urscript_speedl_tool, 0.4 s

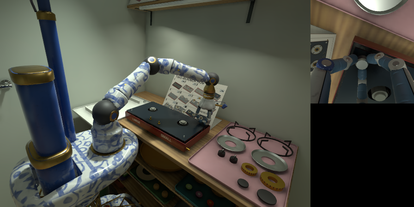R 306 439 810, 0 100 -1, -80 0 -60, 20, tips 0 -18 145, 16 9 146, -15 9 146. Base. Camera 527, 2 38 92, 100 -4 0

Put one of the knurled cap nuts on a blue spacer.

speedl(in_tool([0.000, 0.000, 0.000, 0.00, 0.00, 0.02]), a=5)
rq_move(203)
set_thumb([0.000, -0.021, 0.004])
set_index([0.019, 0.012, 0.004])
set_middle([-0.018, 0.013, 0.003])
set_base([0.000, 0.000, 0.000])
